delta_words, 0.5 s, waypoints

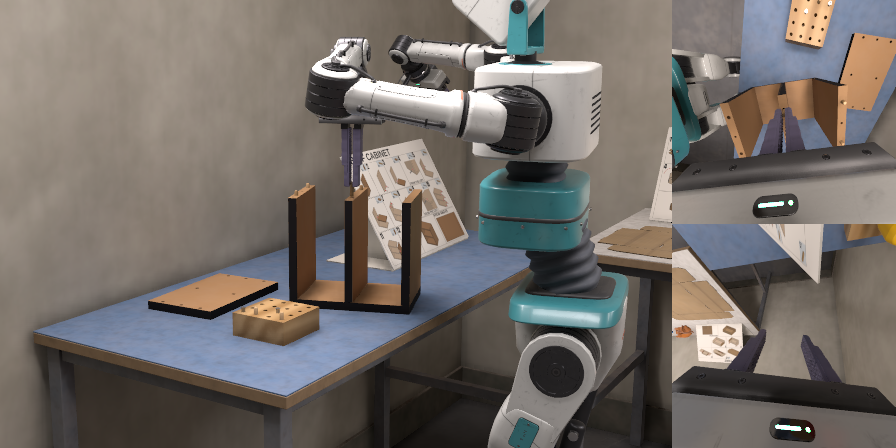R 316 278 2755, 54 71 45, -63 -1 78, 66. L 33 336 2014, 0 100 0, -97 0 22, 6. Base. Camera 605, 0 21 98, 100 0 0

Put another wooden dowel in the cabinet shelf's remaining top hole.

R right 0 L down 28 close 6 B500500500
